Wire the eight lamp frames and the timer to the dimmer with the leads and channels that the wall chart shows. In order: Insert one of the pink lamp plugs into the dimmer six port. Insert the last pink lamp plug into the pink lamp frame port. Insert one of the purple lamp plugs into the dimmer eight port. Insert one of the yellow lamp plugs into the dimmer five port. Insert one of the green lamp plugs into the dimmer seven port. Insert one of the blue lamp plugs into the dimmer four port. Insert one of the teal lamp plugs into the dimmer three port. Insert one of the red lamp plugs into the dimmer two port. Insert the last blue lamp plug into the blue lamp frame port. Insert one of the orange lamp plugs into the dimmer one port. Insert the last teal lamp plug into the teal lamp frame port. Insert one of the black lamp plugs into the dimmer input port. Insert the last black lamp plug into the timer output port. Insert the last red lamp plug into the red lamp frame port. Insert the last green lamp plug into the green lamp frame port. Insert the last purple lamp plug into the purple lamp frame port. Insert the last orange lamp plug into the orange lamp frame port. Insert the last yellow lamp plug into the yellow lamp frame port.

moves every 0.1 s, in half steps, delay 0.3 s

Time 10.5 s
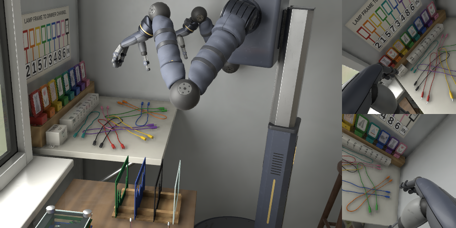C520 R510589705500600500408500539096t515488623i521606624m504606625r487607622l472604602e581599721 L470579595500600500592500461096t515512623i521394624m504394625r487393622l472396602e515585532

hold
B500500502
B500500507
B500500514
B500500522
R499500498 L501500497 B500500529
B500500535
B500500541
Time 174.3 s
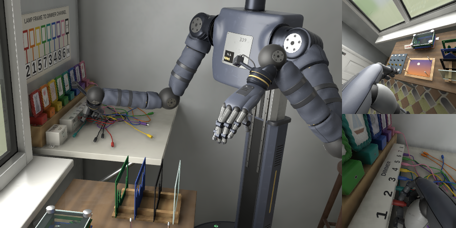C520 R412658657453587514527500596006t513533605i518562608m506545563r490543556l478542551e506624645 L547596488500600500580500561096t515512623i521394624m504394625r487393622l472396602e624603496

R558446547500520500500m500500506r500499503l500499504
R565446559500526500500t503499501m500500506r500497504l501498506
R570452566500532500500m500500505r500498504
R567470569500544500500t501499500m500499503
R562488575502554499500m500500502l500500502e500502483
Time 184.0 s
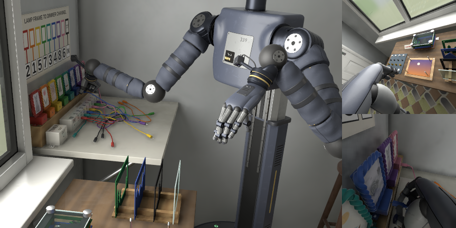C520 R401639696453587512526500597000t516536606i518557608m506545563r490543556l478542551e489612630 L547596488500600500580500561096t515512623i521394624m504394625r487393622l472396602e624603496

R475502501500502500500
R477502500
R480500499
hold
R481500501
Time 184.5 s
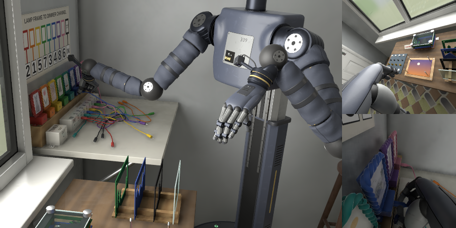C520 R399639696454588514530500596000t514537605i518557608m506545563r490543556l478542551e486610631 L547596488500600500580500560096t515512623i521394624m504394625r487393622l472396602e624603496

hold
hold
Rt503508496i502491496
R487500499t501500500i500500501
R491500499t501498500i500501500
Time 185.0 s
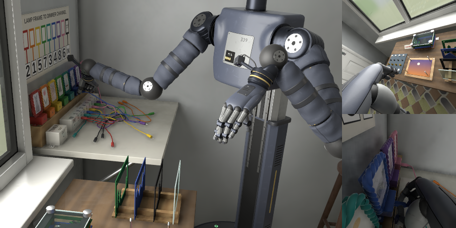C520 R399639696454588514530500595000t513537605i518557608m506545563r490543556l478542551e486610631 L547596488500600500580500560096t515512623i521394624m504394625r487393622l472396602e624603496

R499502498t500497500i499502499
R506502498499500498500t500496500i500503499
R508502499i500502500
R506500500t500499500i500502500
R504498500i500501500
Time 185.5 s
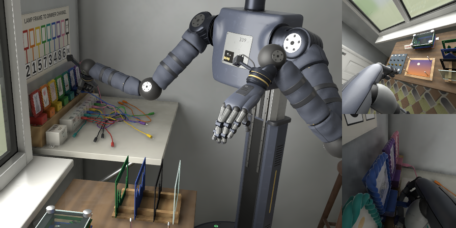C520 R398639696454587514529500596004t513534605i518561608m506545563r490543556l478542551e486610630 L547596488500600500580500561096t515512623i521394624m504394625r487393622l472396602e624603496

R506494500t502499501m500499504r500498503l500499503
R511490500t503498501m500499506r500497504
R523480504t503498501m500500506r500498506l501498506
R537476512m500500506
R557486532498502501500t501500500m500500505l500500503
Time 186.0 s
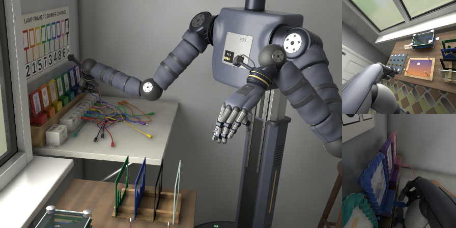C520 R400638696454588514529500596006t515532606i518563608m506544566r490541559l478541553e487611630 L547596488500600500580500561096t515512623i521394624m504394625r487393622l472396602e624603496

R577500550498504501500t501500500m500499504r500500502l500500502e541530512
R587510561499502503500m500500502r500500502
R592516568499502503500r500500502
R592518568496504501500r500500502l501500501
R592518568
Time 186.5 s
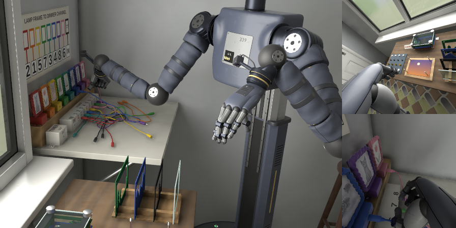C520 R417636706453587514531501595007t517531606i518563608m506543574r490540564l478539558e496617631 L547596488500600500580500561096t515512623i521394624m504394625r487393622l472396602e624602496

R594518567498502501500
R591520566499502503500e551526532
R580528560499502503500e550522530
R568536549498502501500e543518524
R549548533e537512514
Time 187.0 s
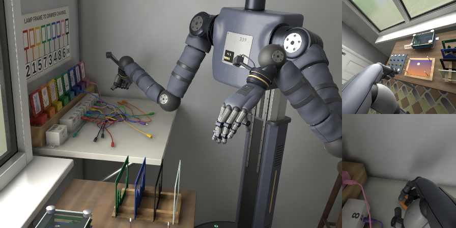C520 R442641724452587513533504594007t517531606i518563608m506544574r490540566l479539559e509625638 L547596488500600500580500561096t515512623i521394624m504394625r487393622l472396602e624603496

R532554522500502500500e531510508
R518546513
R509530507
R505514502
R503504501
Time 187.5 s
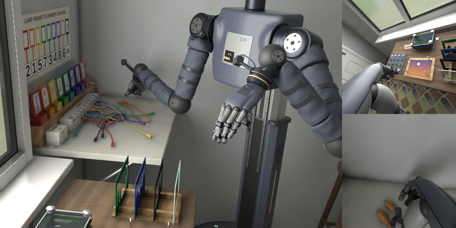C520 R454653733451586513534505594007t517531606i518563608m506544574r490540566l479539559e518628642 L547596488500600500580500561096t515512623i521394624m504394625r487393622l472396602e624603496

hold
hold
R488510502498502501500
R477520507494502502500
R475528507494502502500
R479530508496502501500
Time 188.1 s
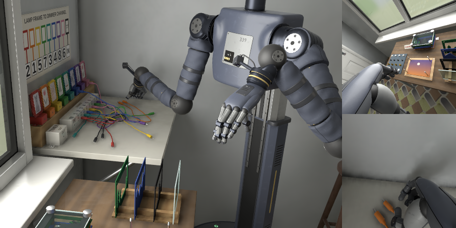C520 R455655734451586513534505594007t517531606i518563608m506544574r490540566l479539559e518628642 L547596488500600500580500561096t515512623i521394624m504394625r487393622l472396602e624603496

R487528505
R495520504
R499510503
hold
Ri499502501
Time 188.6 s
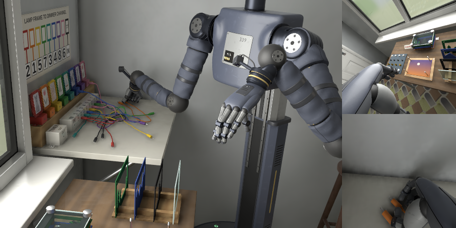C520 R449662735451586510535509593007t517531606i518563608m506544574r490540566l479539559e515627644 L547596488500600500580500561096t515512623i521394624m504394625r487393622l472396602e624603496

hold
hold
Rt500500501
Ri499502501
Rt500505500i500496501
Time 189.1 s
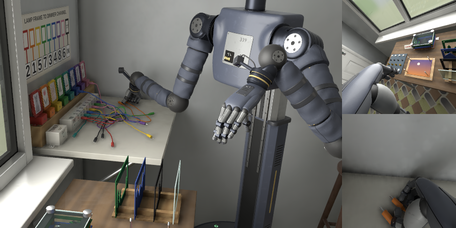C520 R449662736450586511535509593007t517531606i518562607m506544574r490540566l479539559e515627644 L547596488500600500580500561096t515512623i521394624m504394625r487393622l472396602e624603496

hold
Ri500496501
Rt500499500i500499500
Rt501501498i501497498m500500499r500500499l500500499
Rt501504497i501495497m500500497r500500497l500500497
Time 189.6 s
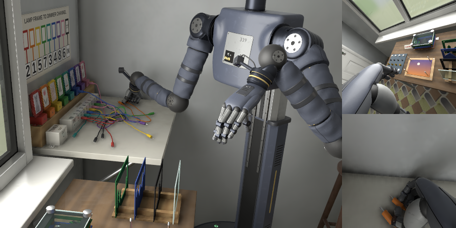C520 R449662736450586511536509593002t517534607i518560608m506544574r490540566l479539559e515627644 L547596488500600500580500561096t515512623i521394624m504394625r487393622l472396602e624603496

R499504496498500501500t501506497
Rm500500497r500500497l501500497
Rt501505498i501495498m500500497r500500497
Rm500500497l501501498
Ri501494498m500500497r500500497l500501498
